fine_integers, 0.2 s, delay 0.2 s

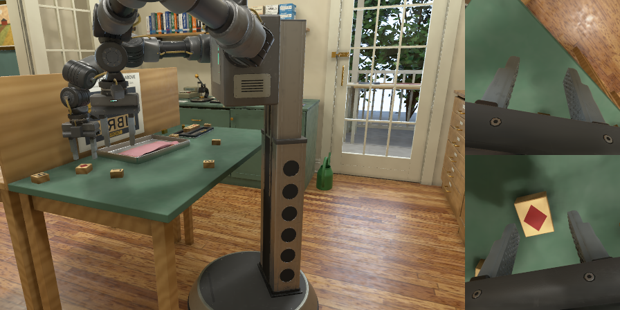R 609 -10 60, -1 0 -100, -99 17 1, 55. L 431 320 183, 0 0 -100, 100 1 0, 51. Base. Camera 288 1190 384, -17 -95 -28, -98 18 -1
60857,-953,5978,20228,-23942,-28,5528,43104,32031,18288,22132,22285,67,5067,0,0,0

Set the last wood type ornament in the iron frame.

61869,-960,3121,20260,-23974,39,5528,43064,32014,18314,22130,22283,60,5067,1,0,5
